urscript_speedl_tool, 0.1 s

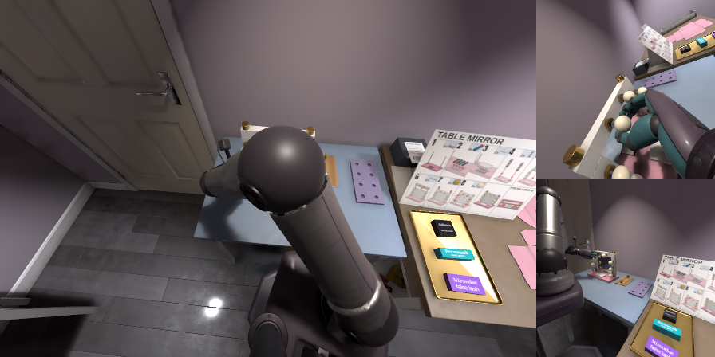R -13 517 459, 10 34 93, 99 0 -11, 26, tips 15 25 124, 23 65 126, 6 66 125, -10 43 56, -22 42 51. Base. Camera 745, 0 85 53, 100 0 0

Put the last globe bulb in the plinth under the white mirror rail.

speedl(in_tool([0.009, 0.005, 0.019, 0.00, 0.00, 0.00]), a=5)
rq_move(228)
set_thumb([0.000, 0.011, -0.005])
set_index([0.003, -0.011, -0.009])
set_middle([0.002, -0.011, 0.000])
set_ring([0.000, 0.000, 0.000])
set_little([0.000, 0.000, 0.000])
set_base([0.000, 0.000, 0.00])
